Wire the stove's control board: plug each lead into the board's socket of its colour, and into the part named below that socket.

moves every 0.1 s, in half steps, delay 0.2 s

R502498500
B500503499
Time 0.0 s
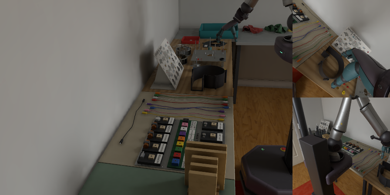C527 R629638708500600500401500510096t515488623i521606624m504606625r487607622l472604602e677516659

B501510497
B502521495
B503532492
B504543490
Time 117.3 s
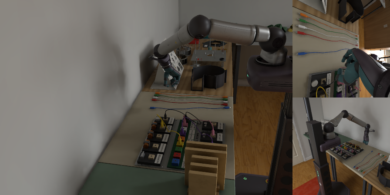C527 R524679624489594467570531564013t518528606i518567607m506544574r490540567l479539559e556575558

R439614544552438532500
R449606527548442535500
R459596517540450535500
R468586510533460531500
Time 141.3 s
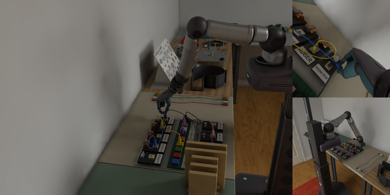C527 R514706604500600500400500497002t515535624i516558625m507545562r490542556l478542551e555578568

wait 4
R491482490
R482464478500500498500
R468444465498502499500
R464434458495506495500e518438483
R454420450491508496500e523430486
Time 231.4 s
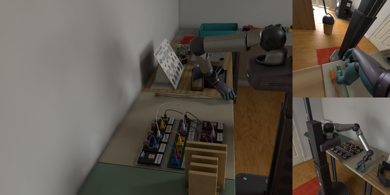C527 R622718652528594520559499419022t517521607i517573608m506544575r490540566l479539560e563611603

R492508492500536502500
R487504489500550500500
R489502488500554500500
R488502486500556500500
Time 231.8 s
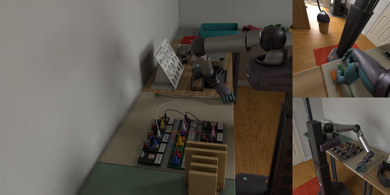C527 R622721652530594517548500412022t517521607i517573608m506544575r490540566l479539560e566613607

R488504486500554500500
R488504486498556500500
R486504487500554502500
R489502488500556502500
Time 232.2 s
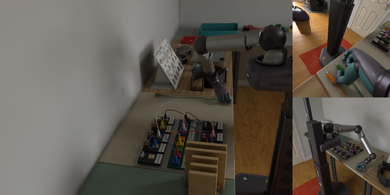C527 R620722649534594506516500401022t517521607i517573608m506544575r490540566l479539560e570613614

R489502488500552502500
R494502491500536500500
R497502495500518500500
hold
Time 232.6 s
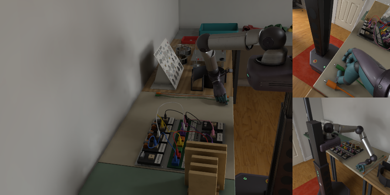C527 R617722647534594495484500401022t517521607i517573608m506544575r490540566l479539560e576612621

hold
R501500498
Rt500505500i500495501
Ri500495500
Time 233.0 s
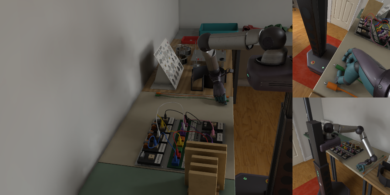C527 R617722647534594493479500402022t517521606i517572607m506544575r490540566l479539560e577612623

hold
Rt500503500i501495500
Ri501495500
Rt500502500
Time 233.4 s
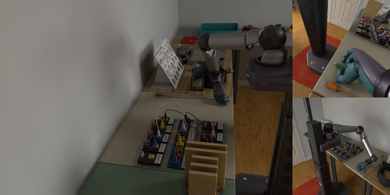C527 R617722647534594493479500402016t517525606i517568608m506544574r490540566l479539560e577612623

Rt500503500i500495500
Rt500504500i500495500
Rt500504500i500495500
Rt500504500i501495500
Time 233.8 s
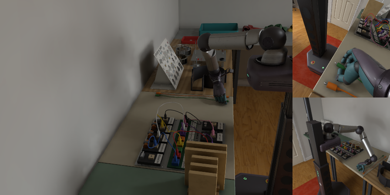C527 R617722647534594493479500402010t518528606i518562608m506544574r490540566l479539560e577612623

Rt500504500i501495500
Rt500501500i500499500
Rt500501498i500498498m500500499r500500499l500500499
Rt501504497i501495496m500500497r500500497l500500498
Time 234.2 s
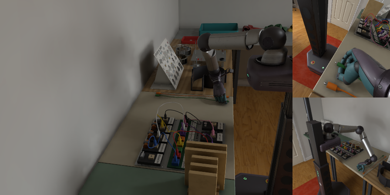C527 R617722647534594493479500402004t518531607i519557608m506544574r490540566l479539560e577612623

Rt500505497l501500497
Rt500502499i500497498m500500497r500500497
Rt499500500i500498499m500500497r500500497l501501497
R501496498i500497499m500500497r500500497
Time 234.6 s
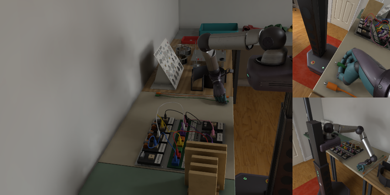C527 R617722647534594493479500402002t518533605i519557607m506544572r490540564l479539557e577612623

R501492498m500500497r500500497l500500498
R499476496t501502499i501496499m500500497r500501497l500501498
R499456494
R496434484
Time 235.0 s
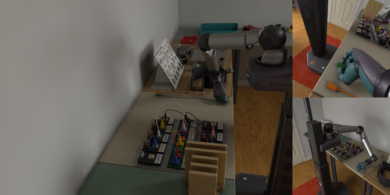C527 R617722647534594493479500402003t517532606i518558607m506544568r490540560l479539555e577612623

R494420475498500500500
R486412452495502503500t499501499i500495498m500500499r499501499
R476408432489504507500
R466414399484506510500e471412458
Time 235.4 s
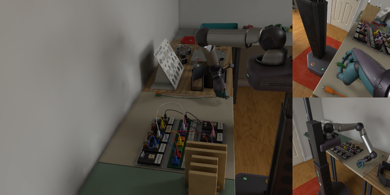C527 R616710644534594493479500402003t518533606i519558608m506544566r490541559l479541553e573604620

R458424375481508513500t500503499m500501499r500501499l500501499
R450442352479510516500i501494497m500501498r500501498
R444458339480512518500t500504498l500501498
R442476329480514520500t501505497i502493496m500500498
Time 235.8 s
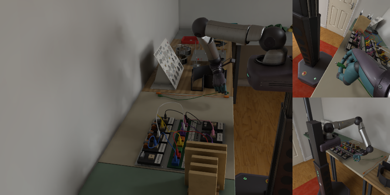C527 R609696626527595483476490403003t518533606i518557608m506544565r490542558l479541553e568589613

R441486327481516521500t501506497i502492496r500501499
R441496325484520525500
R441500327489524528500t501506497
R439504328496528532500
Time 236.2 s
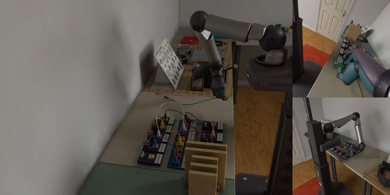C527 R598692596514595471470476408002t518533606i520557608m506545563r490543556l478542551e564578603

R432500332502532532500e492484469
R412488349509536535500e492472459
R389472372515538535500
R368456395524542537500
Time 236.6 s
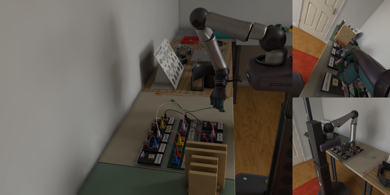C527 R586692566491595469461468414002t518533606i520557608m506545563r490543556l478542551e563574597

R354448412530544536500
R348452421536544534500
R346462424539544533500
R349484425545544530500
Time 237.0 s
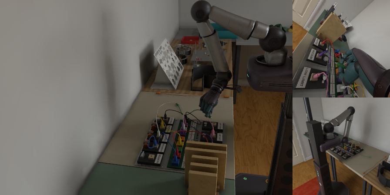C527 R562685548466593488447470421002t518533606i520557608m506545563r490543556l478542551e562564586

R353508426546544527500
R374542433547542523500
R401572445545538522500
R435590463542532518500
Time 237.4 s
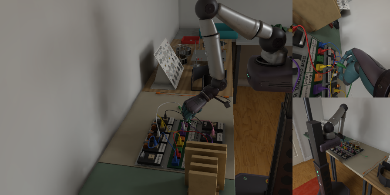C527 R535683536452585522432480429002t518533606i520557608m506545563r490543556l478542551e563556561

R462596479536526513500
R479588491525518508500
R491578496
R496552501t501508496i501491495
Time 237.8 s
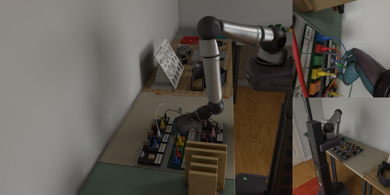C527 R523697531451572550422489439002t518533606i520557608m506545563r490543556l478542551e561572538

R500526502500500502500t500505498i500493497
Rt500503498i500495498
Rm500500501l500500501
Rr500499501
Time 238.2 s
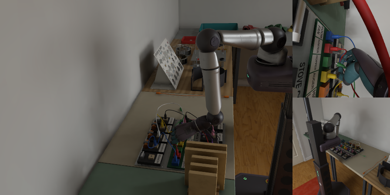C527 R522706531452569553420490440002t518533607i519557608m506545563r490543556l478542551e560583533

R500500502m500500502l500499501
R506508499
R510518498
R513524495
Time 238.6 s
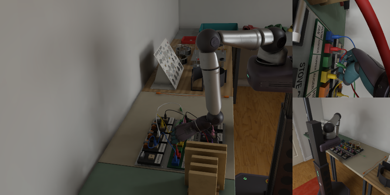C527 R522706531451569553420490440002t518533607i519557609m506545564r490542557l478541552e560584532

R511522493t500504498i500494497
R508514492i501493497
R508506490t500506497i501492496m500500499r500501499l501501499
R511502487m500500498
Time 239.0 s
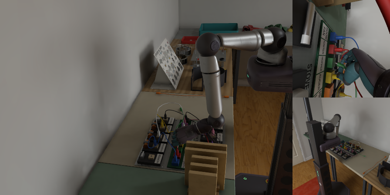C527 R523710530451569553420490441002t518533607i518557609m506545565r490542557l478541552e560587531

R514502482t502507496i502491495
R514502484t502508496i502490495
hold
hold
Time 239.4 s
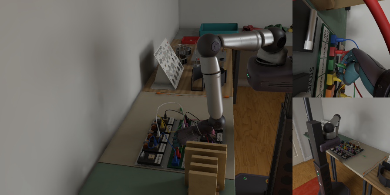C527 R524710528452570553420489441002t516534606i518557609m506545563r490543557l479542551e560588530

hold
hold
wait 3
R504498501
R504494501
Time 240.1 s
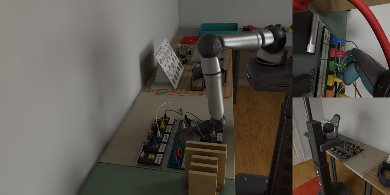C527 R525710527451569553420490441002t517534606i518557609m506545563r490543556l479542551e561588529

R504488501
R504486501
R502488500
R502492500t501507497i502491495r499500499
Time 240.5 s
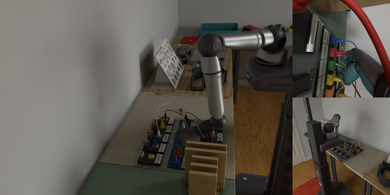C527 R525709527452570553420490441002t517534606i518557609m506545563r490543556l479542551e561587530

Rt501504498i501493497
Ri501494497r499500500
Rm500500501r500500501l500499501
hold
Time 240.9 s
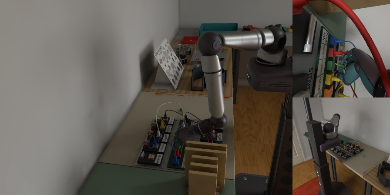C527 R525708527451569553420490440002t517534606i518557609m506545563r490543556l478542551e561586529

Rm500500502
R502498501
hold
R503498503
hold
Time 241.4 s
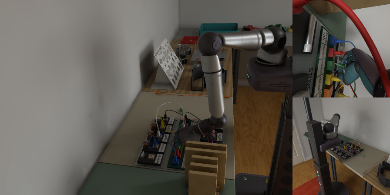C527 R525708527451569553420490440002t517534606i518557609m506545565r490543557l478541552e561586529

hold
hold
hold
hold
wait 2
